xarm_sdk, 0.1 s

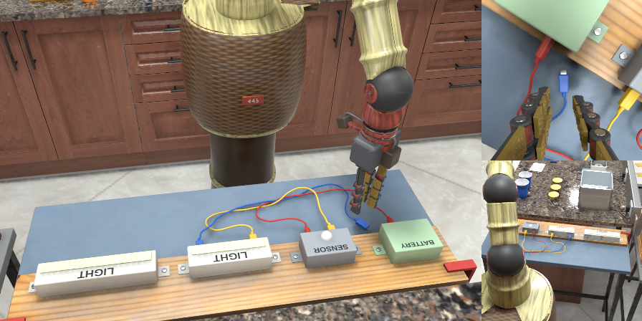R 616 172 65, 0 0 -100, 56 -83 0, 28. Base. Camera 1277 -179 777, -75 10 -65, 14 99 0
arm.set_servo_cartesian([616.5, 172.0, 64.5, 180.0, -0.1, 34.2])
arm.set_gripper_position(178)
base.move(0.0, 0.0, 0.0)

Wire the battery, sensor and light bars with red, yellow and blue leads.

arm.set_servo_cartesian([617.2, 171.9, 57.8, 180.1, -0.1, 34.2])
